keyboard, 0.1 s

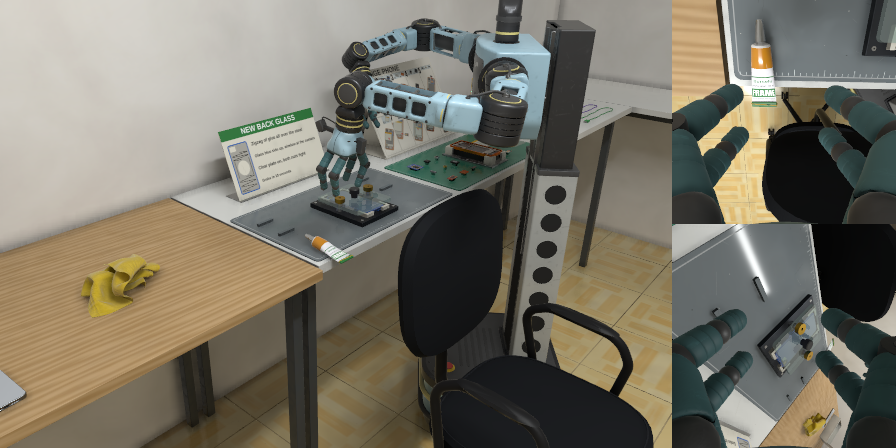R 119 504 1816, 27 70 -66, 29 -71 -64, 52, tips 18 -34 131, 19 34 131, -19 34 131, -19 -34 131. L 12 517 1317, -11 99 10, 67 0 74, 57, tips 18 36 131, 19 -37 131, -19 -37 131, -19 37 131. Base. Camera 685, 0 43 90, 100 0 0

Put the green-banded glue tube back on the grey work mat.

-
